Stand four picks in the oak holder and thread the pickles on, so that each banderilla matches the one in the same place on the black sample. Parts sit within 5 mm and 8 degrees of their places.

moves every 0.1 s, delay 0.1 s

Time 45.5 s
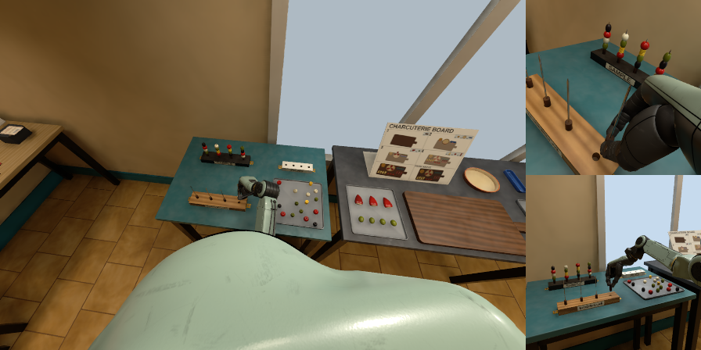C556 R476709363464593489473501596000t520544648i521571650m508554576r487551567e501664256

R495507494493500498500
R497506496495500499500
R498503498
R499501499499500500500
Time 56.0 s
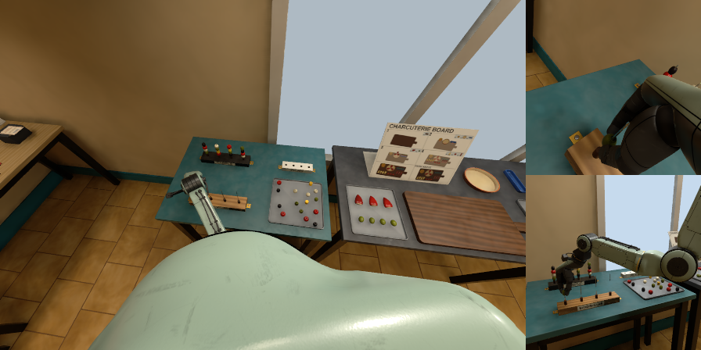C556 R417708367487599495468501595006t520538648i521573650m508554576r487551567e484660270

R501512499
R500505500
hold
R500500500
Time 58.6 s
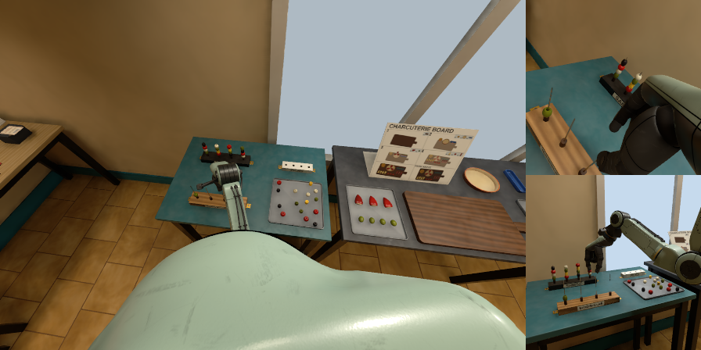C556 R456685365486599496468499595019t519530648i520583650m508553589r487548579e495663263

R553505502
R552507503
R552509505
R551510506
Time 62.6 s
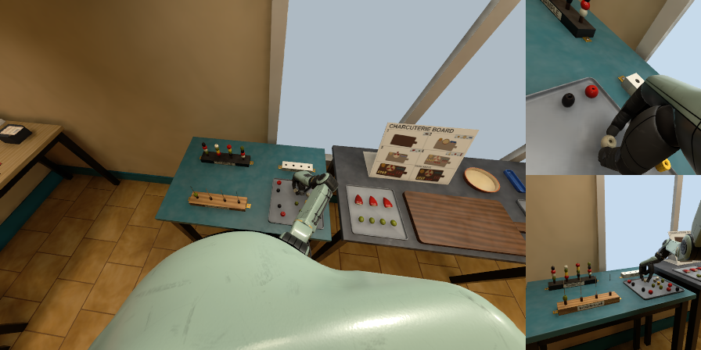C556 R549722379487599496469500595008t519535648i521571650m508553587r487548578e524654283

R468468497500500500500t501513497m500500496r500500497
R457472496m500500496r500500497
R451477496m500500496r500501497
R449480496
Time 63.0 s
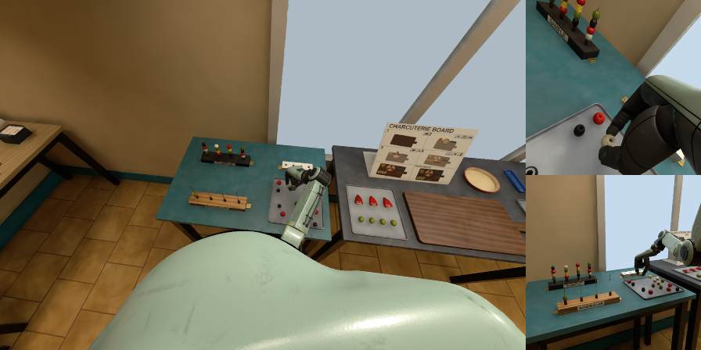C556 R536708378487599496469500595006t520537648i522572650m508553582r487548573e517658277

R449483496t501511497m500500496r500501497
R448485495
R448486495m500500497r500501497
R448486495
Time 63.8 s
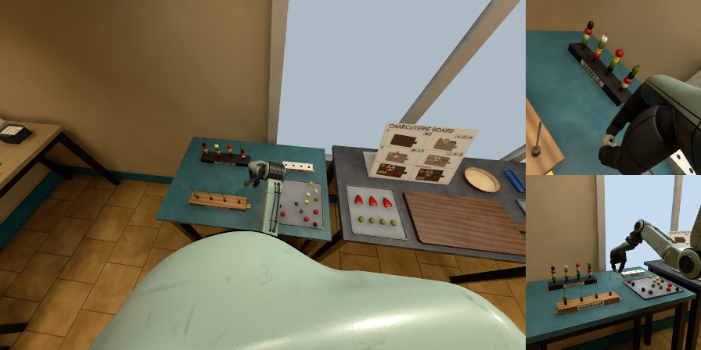C556 R490694374487599496469500595006t520537648i522572650m508553577r487551568e502662267

R448487495
R448488495
R448488496
R448488496
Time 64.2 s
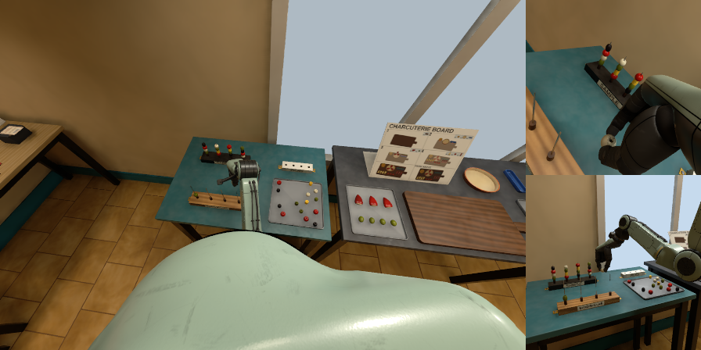C556 R466689372487599496469500595007t520537648i522572650m508554576r487551567e497662267

R447489495
R448490495
R448492495
R449495496
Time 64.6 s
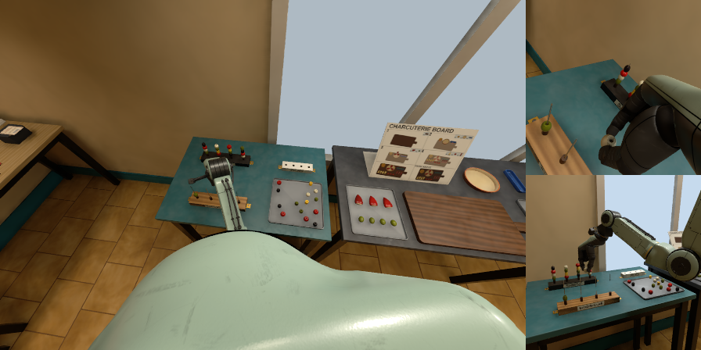C556 R443684370487599496469500595007t520537648i522572650m508554576r487551567e490661271

R456501496
R465505497
R477506498
R488505499
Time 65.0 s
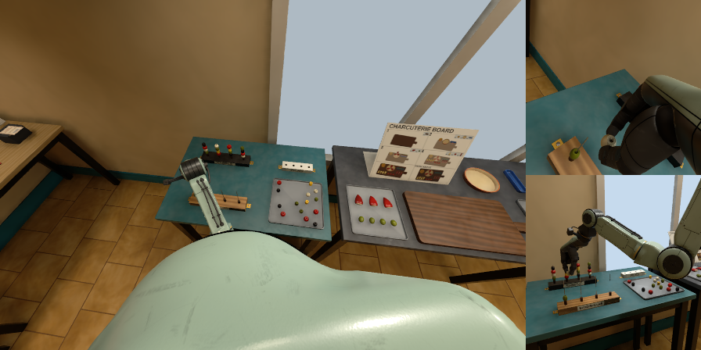C556 R423684368487599495469500595007t520537648i522572650m508554576r487551567e483659274

R495503499
hold
hold
hold
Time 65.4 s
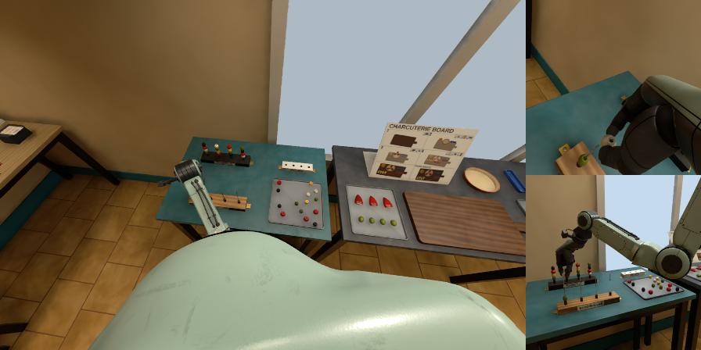C556 R419685368487599496469500595007t520537648i522572650m508554576r487551567e482659274

R498502500
R495503499
R495503499
R497504499
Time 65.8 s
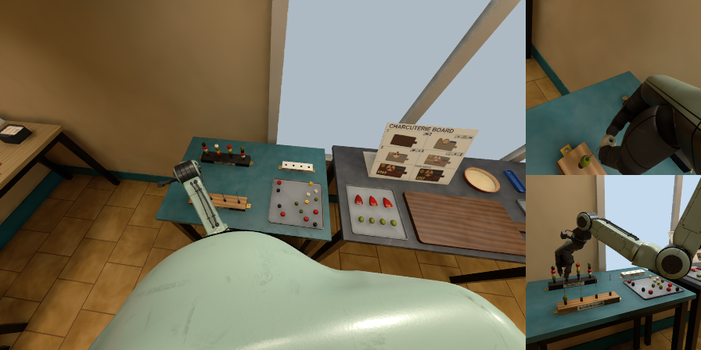C556 R418686368487599496469500595007t520537648i522572650m508554576r487551567e482659274

R499507499
R500510500
R500513500
R500516500
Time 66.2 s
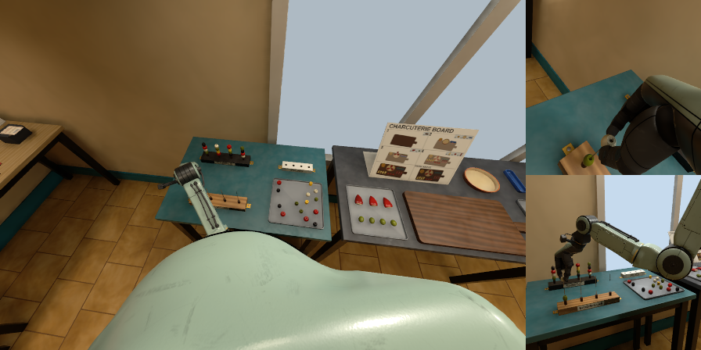C556 R417690368487599496469500595007t520537648i522572650m508554576r487551567e482659273

R500523500
R500529500
R500528499
R500522499
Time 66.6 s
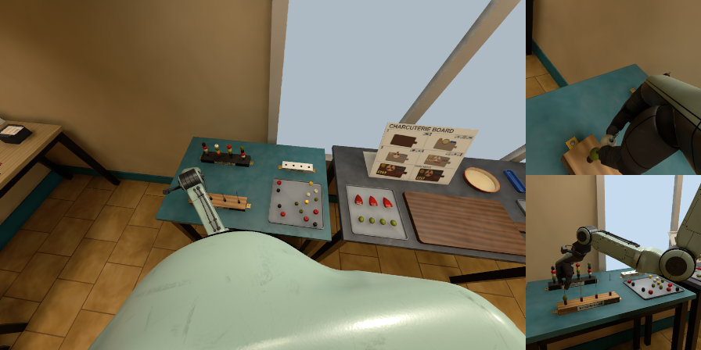C556 R417701368487599495468500595007t520537648i522572650m508554576r487551567e483660271

R500515500
R500509500
Rt502511497
hold
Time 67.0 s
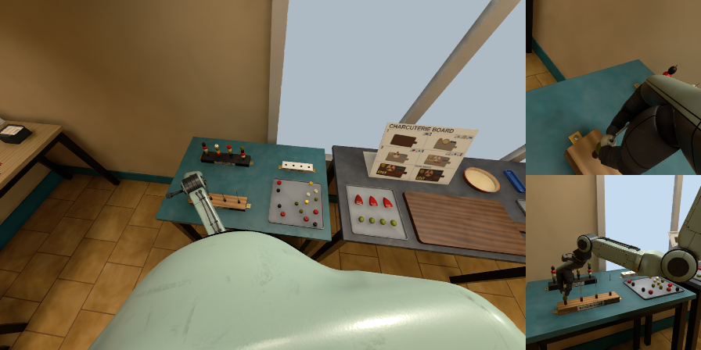C556 R417707367487599495469500595007t520537648i522572650m508554576r487551567e484660270

hold
R500501500t501506498i501494498
Rt499500500i500501500
hold
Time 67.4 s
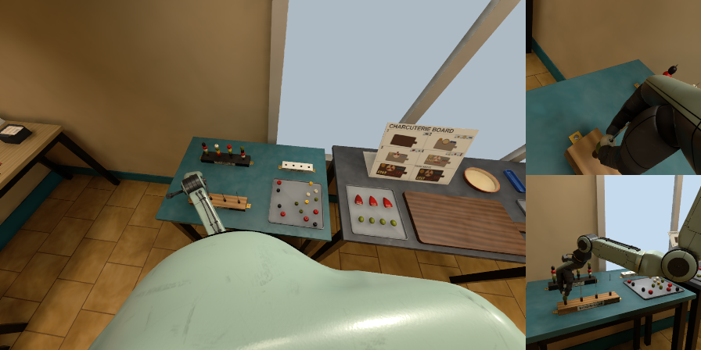C556 R417707367487599496469500595007t521537648i522572650m508554576r487551567e484660270

Rt499499500
Rt500499500i500501500
R500499500t500499500
R500494500t500495500i499505500m500500501r500500501
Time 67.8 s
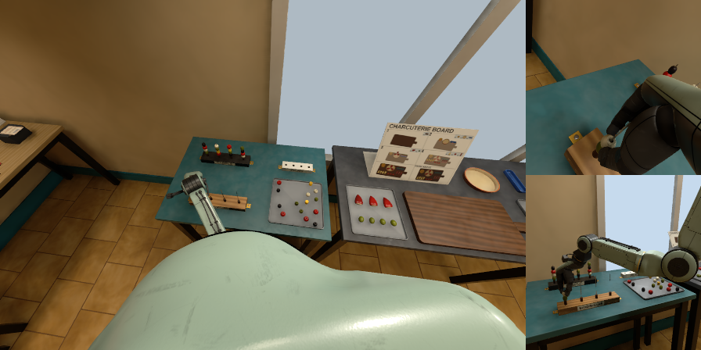C556 R417707367487599496469500595010t520535648i522574650m508554576r487551567e484660270

R501487500t500492500i498510499m500501504r500498506
R506478499t500492500m500498508
R514471498t500496500m500498509r500499506
R529473497t500499500m500499507r500499507
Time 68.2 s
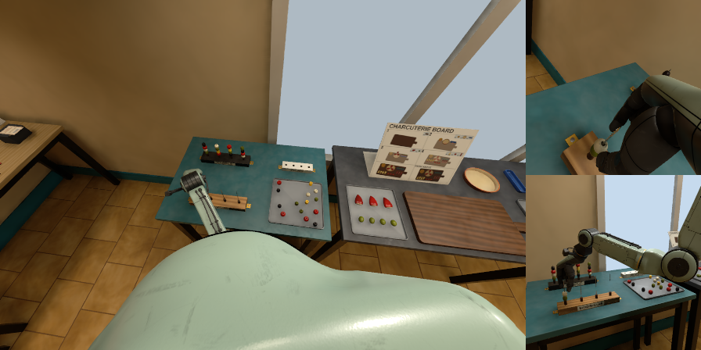C556 R419699367487599496469500595022t520527648i520583650m508553582r487549573e484660270

R542479495
R549485494m499500503r500499504
R552490494
R553494493m500500502r500500501
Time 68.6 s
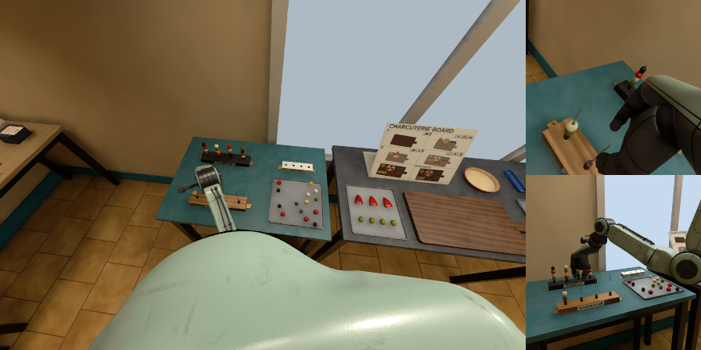C556 R437690365486599496469499595022t520527648i520585650m508552587r487548579e490662266

R553498493m500500502
R553501493
R553502494
R553504494
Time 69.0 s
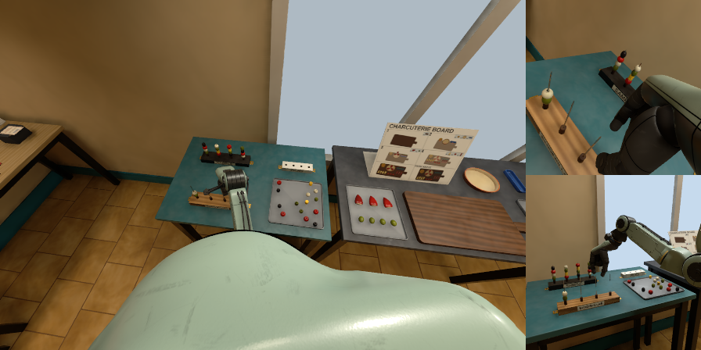C556 R461689362486599496468499595022t520527648i520585650m508552589r487548580e497664259

R553506493
R553507493
R552508493
R552509494
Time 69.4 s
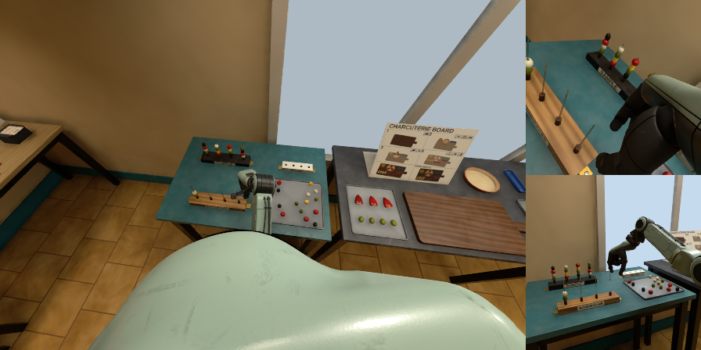C556 R484692359486599496468499595022t520527648i520585650m508552590r487548580e500664253

R552509494
R552508494
R552506494
R552507493
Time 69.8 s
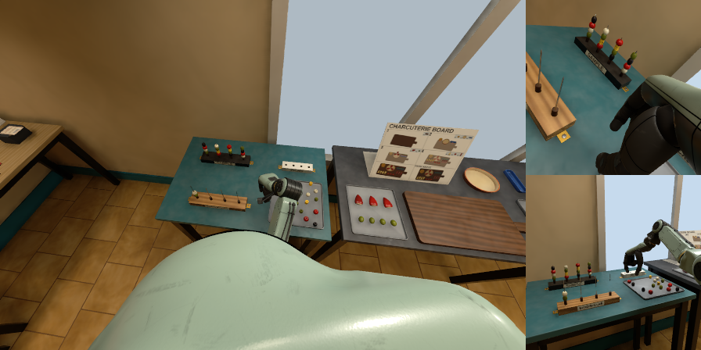C556 R508695356486599496468499595022t520527648i520585650m508552590r487548580e502664253

R552507494
R552508494
R552508494
R551510493
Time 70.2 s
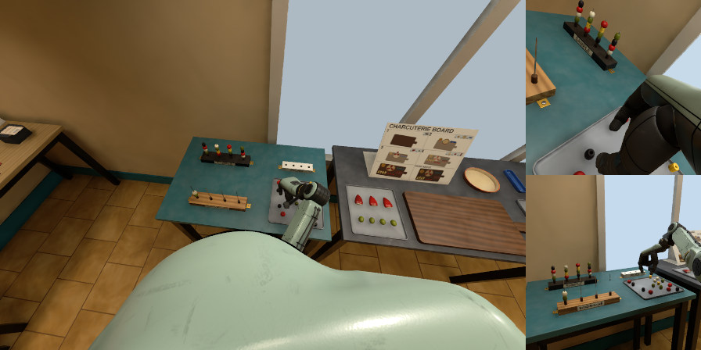C556 R531699353486599496468499595022t520527648i520585650m508552590r487548580e507664257

R551511494
R550513494
R550515494
R547518494
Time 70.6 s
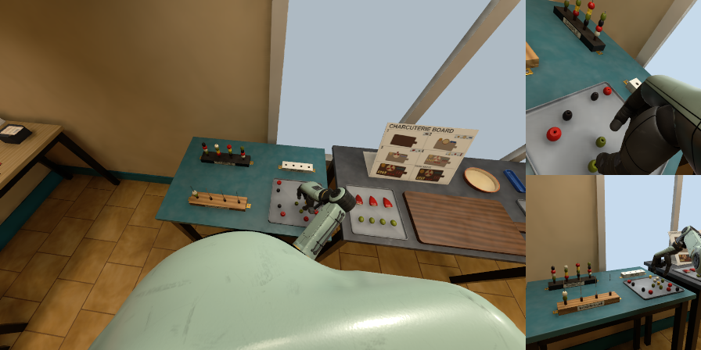C556 R554704350486599496468499595022t520527648i520585650m508552590r487548580e516662263

R543521495
R534523496
R523523497
R511519498
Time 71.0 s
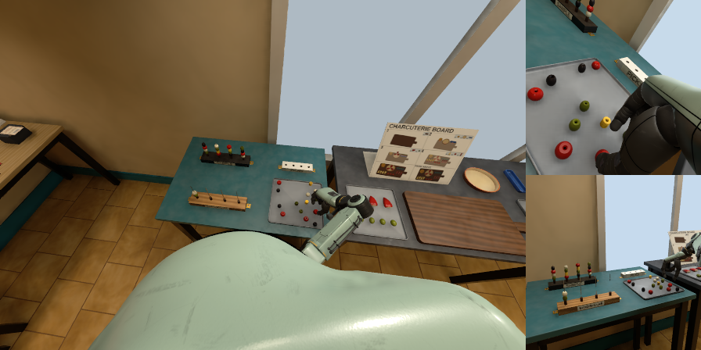C556 R571714348486599496468500595022t520527648i520585650m508552590r487548580e526658268

R503512499
R500506500
hold
hold
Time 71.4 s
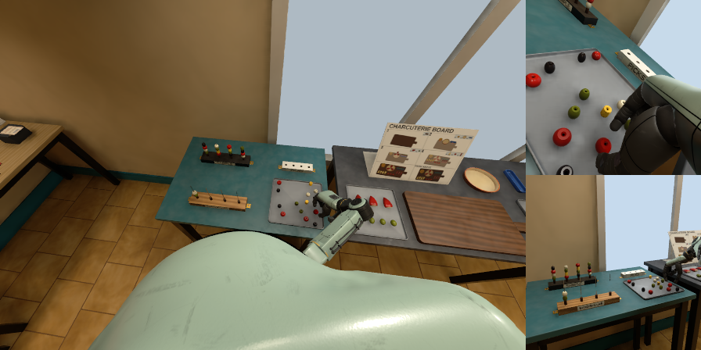C556 R573719348487599496469500595022t520527648i520585650m508552590r487548580e529658269

hold
R499507501
R499514501
R499514501
R500510501
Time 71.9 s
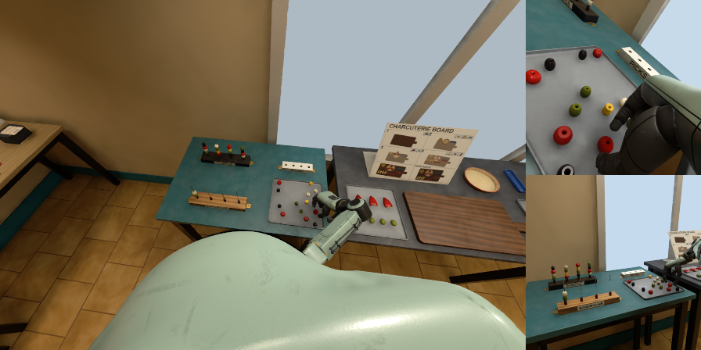C556 R573722348487599495469500595022t520527648i520585650m508552590r487548580e529657269

R500505500
hold
hold
R500501500t500501500
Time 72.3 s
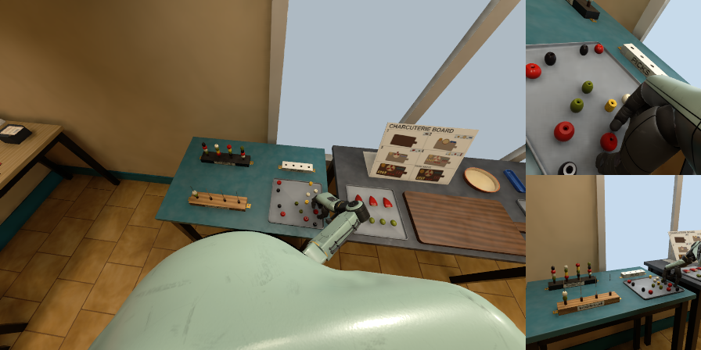C556 R573725348487599496469500595022t520527648i520585650m508552590r487548580e529657269

Rt500505500i500496500
Rt500508500i501493500
Rt500510500i501490500
Rt500510500i501490500
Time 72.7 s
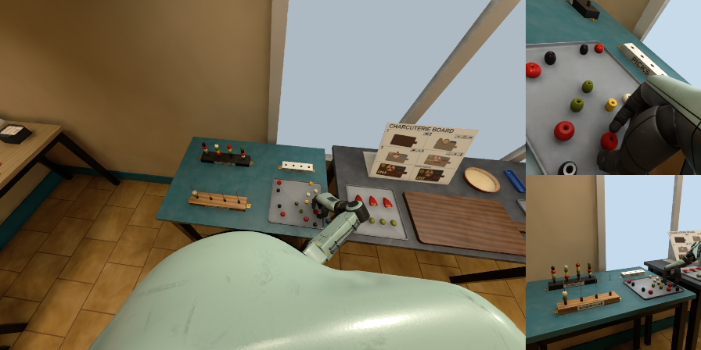C556 R573725348487599496469500595014t520533648i520580650m508552590r487548580e529657269

R500499500t500501500i500499500
R499494500t500504498i500496498m500500498r500500498
R498487500t501509497i501491497m500499496r500500496
R490477501t501510497i501490497
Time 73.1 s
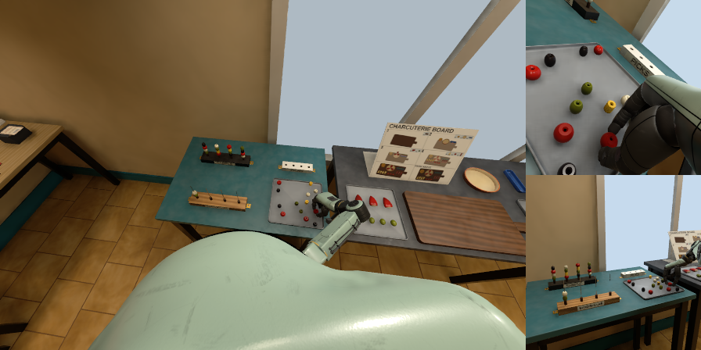C556 R572723348487599496469500595009t520536648i521576649m508552589r487548579e529657269

R480470503t501511497i502490497m500500496r500500496
R467469505m500500496r500500497
R457473506m500500496r500500497
R452477506m500500496r500501497
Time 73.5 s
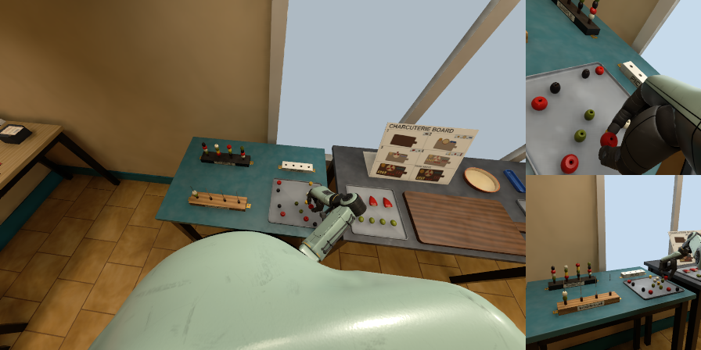C556 R562710350488599496469500595007t520537648i521575649m508552584r487548574e523660266

R450480506m500500496r500501497
R449483507
R449484507m500500496r500501497
R448485507
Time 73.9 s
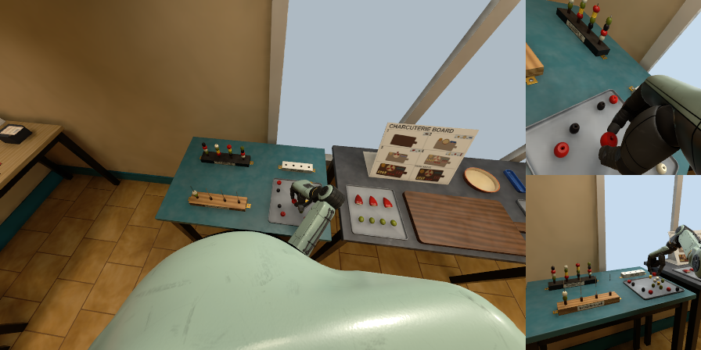C556 R539702353488599495469500595007t520537648i521575649m508552579r487549571e512663261

R448487507
R449487507i501490498m500502499r500501498
R449486508
R449486508
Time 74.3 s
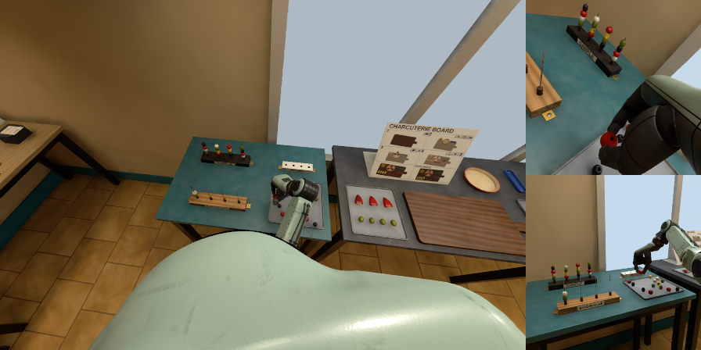C556 R516695356488599495469501595008t520538648i521576649m508553576r487551568e505664257

R449487508
R449487509
R449487510
R449488510
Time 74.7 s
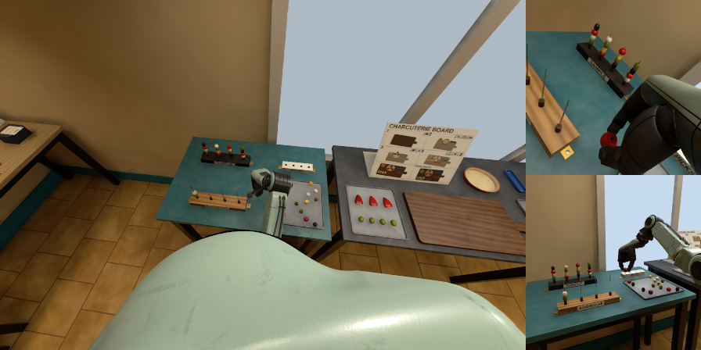C556 R493689360488599495469501595008t520538648i521576650m508554576r487551567e502664256

R449489510
R448490510
R448491509
R448492507
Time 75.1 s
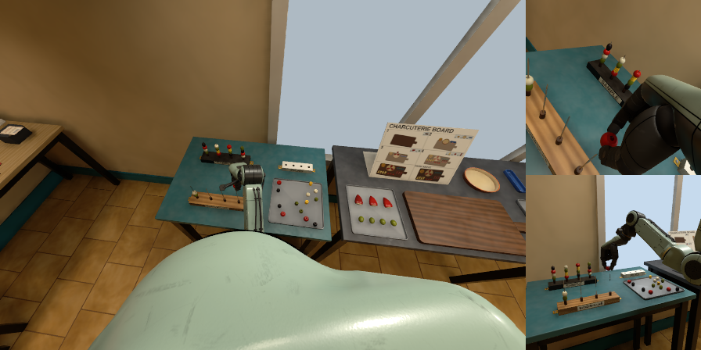C556 R470685364488599495469500595008t520538648i521576650m508554576r487551567e499663261

R448493506
R447494504
R447495503
R447499501
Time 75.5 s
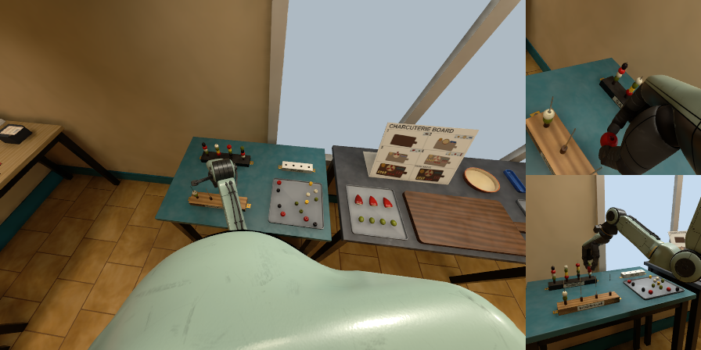C556 R446682367487599495469501595008t520538648i521576650m508554576r487551567e493662267

R449502501
R457505501
R466508501
R478508501
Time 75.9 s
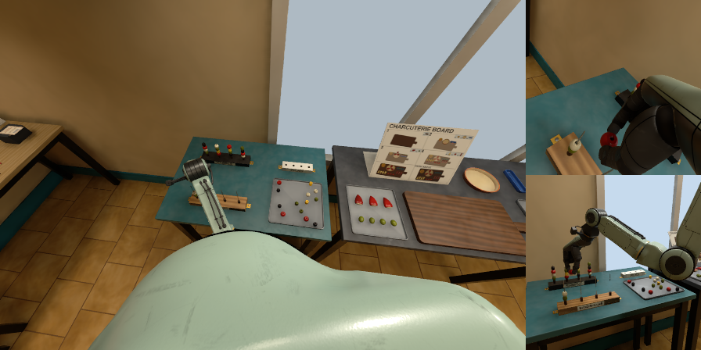C556 R426683367487599495469500595008t520538648i521576650m508554576r487551567e485660272

R488506500
R496502500
hold
hold
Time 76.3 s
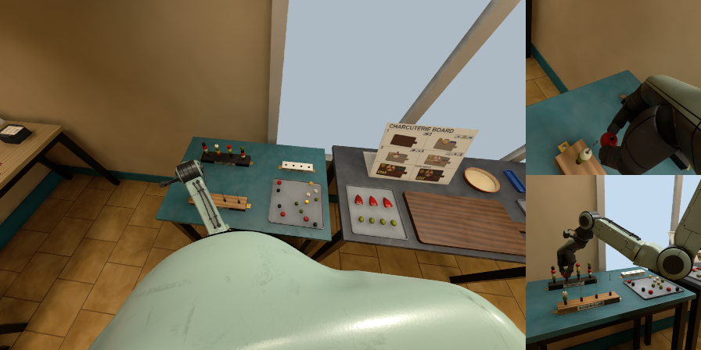C556 R420685367487599495469500595008t520538648i521576650m508554576r487551567e483659273

hold
R495502500i501489497r500501500
R491504499
R492505499
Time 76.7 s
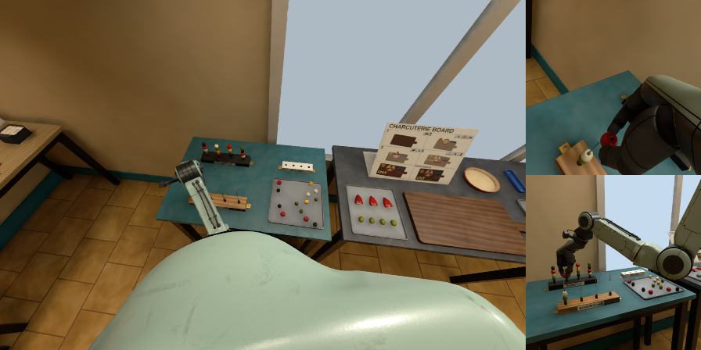C556 R419686367487599496469500595008t520537648i521575650m508554576r487552567e483659273

R495504500
R498506500
R500509500
R500514500
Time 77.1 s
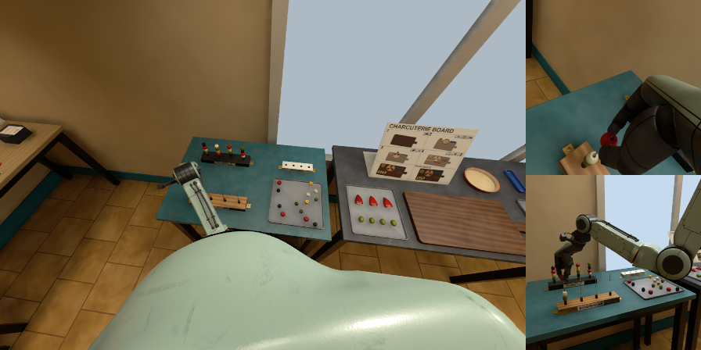C556 R417689367487599496469500595008t520537648i521575650m508554576r487552567e482659273

R500518500
R500523500
R500524499
R501519499
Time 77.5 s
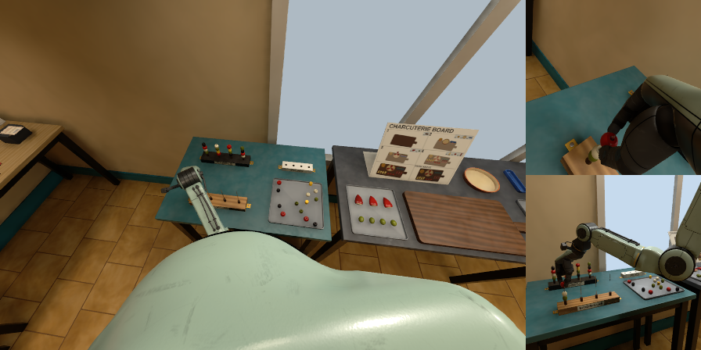C556 R417698367487599495469500595008t520537648i521575650m508554576r487552567e483660272

R501511500
R500505500
hold
hold
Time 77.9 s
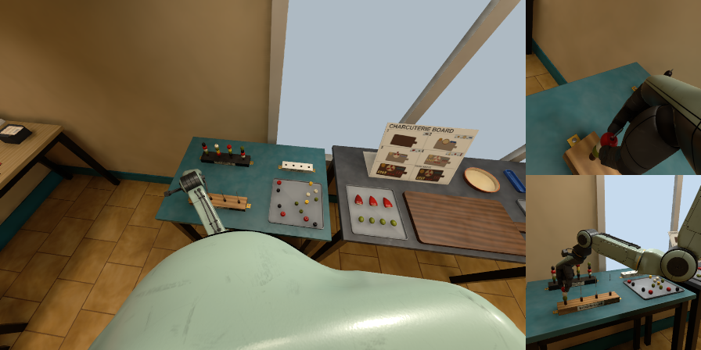C556 R417702367487599495469500595008t520537648i521575650m508554576r487552567e484660271

hold
Rt501505499i501494498
R500501500t499500500i500499500
Rt500499500i500501500
R500500500
Rt500499500i500501500
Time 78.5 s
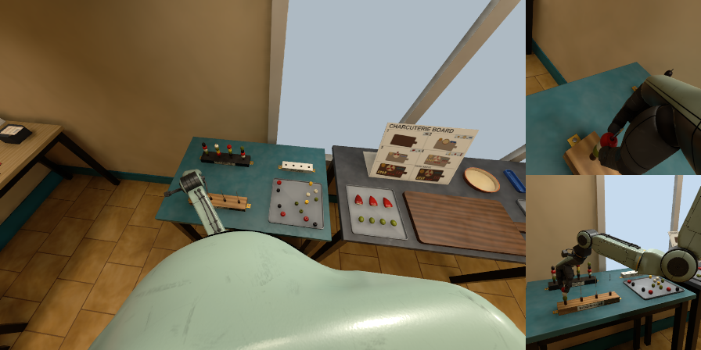C556 R417702367487599496469500595010t520536648i521576650m508554576r487552567e484660270

R500499500i500501500
R500494500t500497500i499503500
R501487500
R507476501m500499503r500498504
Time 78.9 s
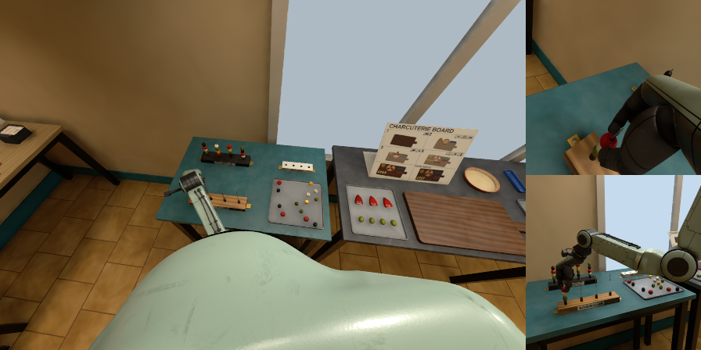C556 R417701367487599496469500595012t520535648i521578650m508554576r487552567e484660270

R516469502t500498500i500501500m500498505r500497507
R531471503499499500500i500501500m500499509r500497508
R544477503i500501500r500498507
R550484504500498500500t500499501m500501505r500499505
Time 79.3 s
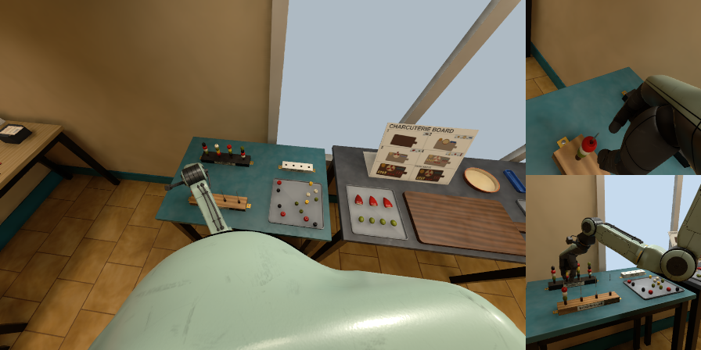C556 R425689368487599496468500595016t519532648i520581650m508552581r487549573e486660271

R552491505m500500503r500500504
R553499505499498499500m500500503
R553504505499498499500
R553507506500498500500m500500503
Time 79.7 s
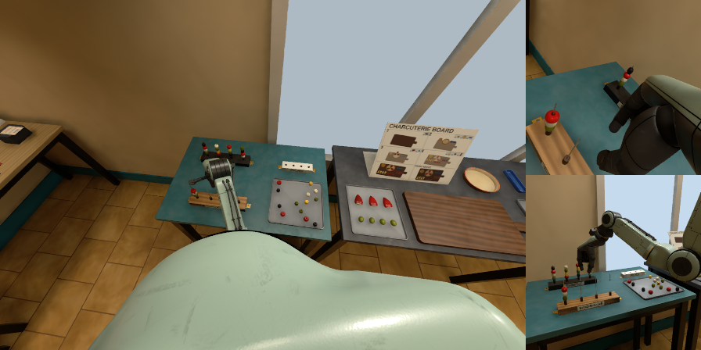C556 R447685370487599495465500594017t519531649i520582650m508552587r487548579e492661269

R552509506500498500500
R552511506
R551513506500498499500
R550516506
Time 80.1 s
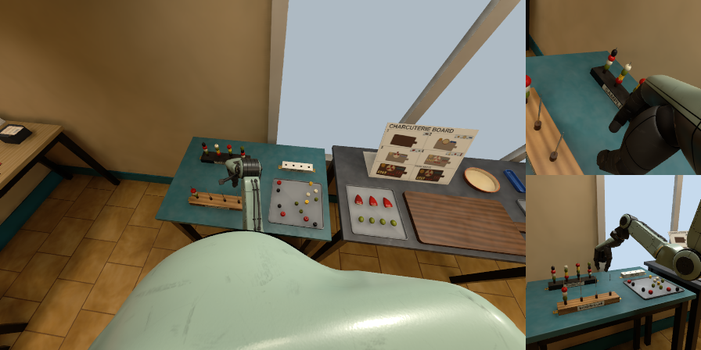C556 R471689372486599495463499593017t519531649i520582650m508552590r487548579e498662268

R549517507500498499500
R549519507
R548520507500499499500
R548521506500498499500
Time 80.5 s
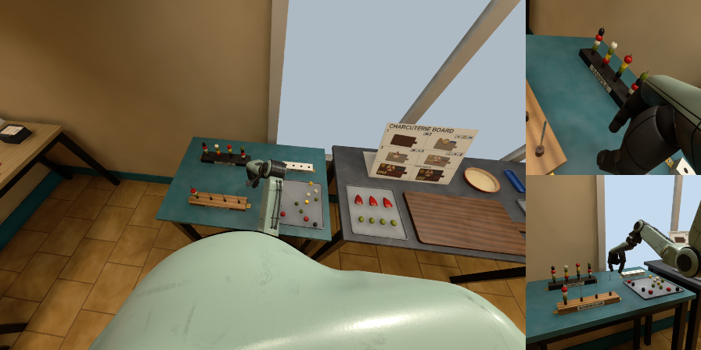C556 R493696375487599495460500592017t519531649i520582650m508552590r487548579e504661270

R547522506500498499500
R545525506
R542526507500499499500
R534526505
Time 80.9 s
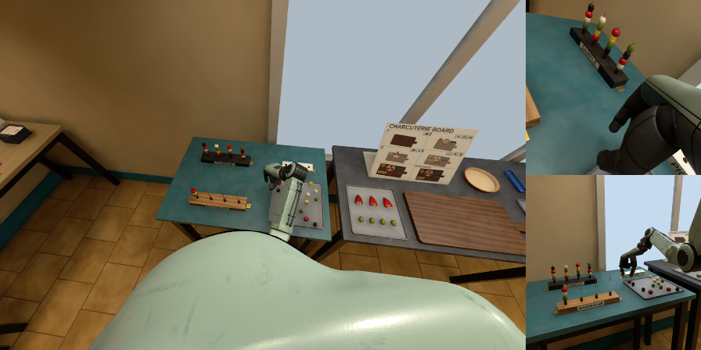C556 R514707378487599494457500591017t519531649i520582650m508552590r487548579e510659276

R524524503
R513518501
R505511500
R501505500
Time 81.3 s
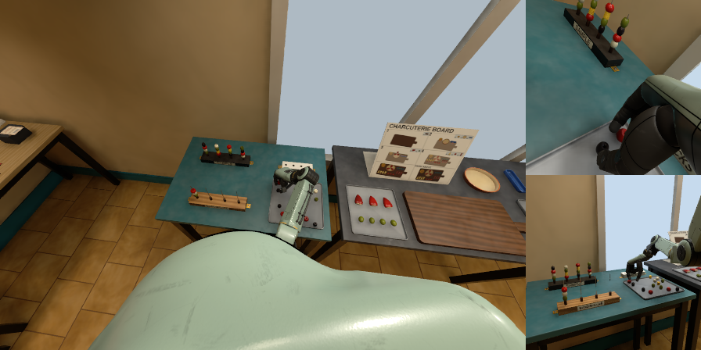C556 R526717379487599494457500590017t519531649i520582650m508552590r487548579e515657280

R500502500500500500500
hold
hold
R499506501
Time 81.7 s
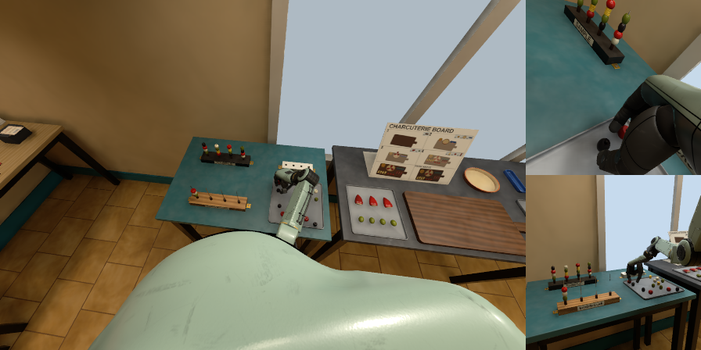C556 R526719380487599494456500590017t519531649i520582650m508552590r487548579e516657280

R499513501
R499514501
R499510501
R500505500
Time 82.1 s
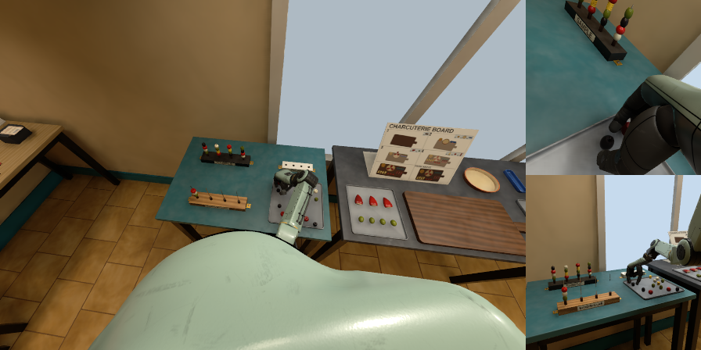C556 R526723380487599493456500590017t519531649i520582650m508552590r487548579e516657281

R500501500
hold
hold
R500501500t500503500i500498500
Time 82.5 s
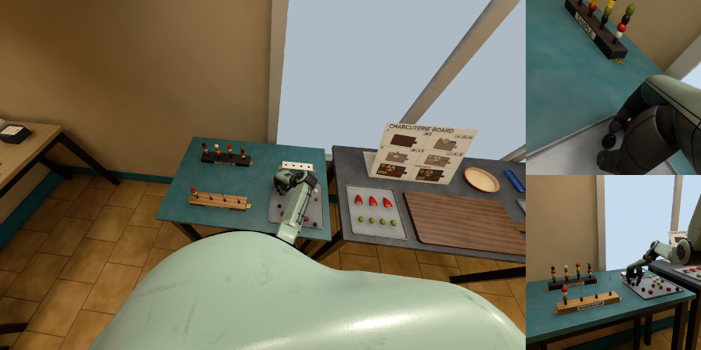C556 R526724380487599494457500590017t519531649i520582650m508552590r487548579e516657281

Rt500506500i500495500
Rt500509500i501491500
R500500500t500505500i501489500
Rt500505500i501494500
